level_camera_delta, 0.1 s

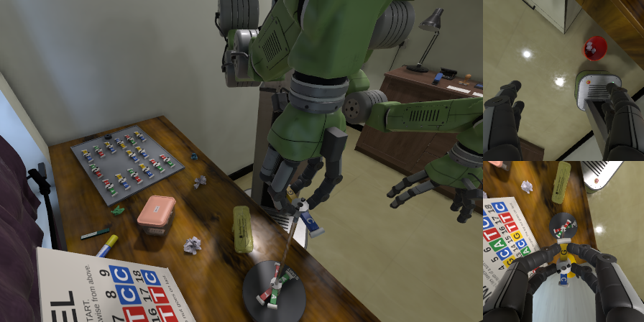R 89 252 230, 2 100 -5, 93 0 36, 5, tips 18 -10 145, 18 12 145, -18 17 145, -18 -17 145. L 480 423 365, 0 100 0, -96 0 27, 126, tips 18 74 147, 18 -74 147, -18 -74 147, -18 74 147. Base. Camera 579, 2 63 78, 100 -3 0

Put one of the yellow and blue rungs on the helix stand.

R500504499500501500495t500523487i500468481m500466483r500532483 L500500500500500500500 B500500500
